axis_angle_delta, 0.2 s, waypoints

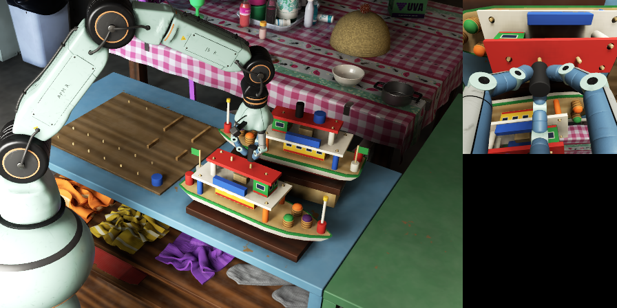R 391 -379 238, 5 3 -100, 49 87 5, 18, tips 0 -17 146, 15 8 146, -15 8 147. Base. Camera -726 -1010 1124, 70 43 -57, 54 -84 3

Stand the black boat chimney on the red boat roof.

position: 0.0 0.1 -0.8; gripper: 0.3; thumb: 0.0 0.8 -0.3; index: -1.0 -0.6 -0.5; middle: 1.1 -0.7 -0.6
base: -0.1 0.0 0.0
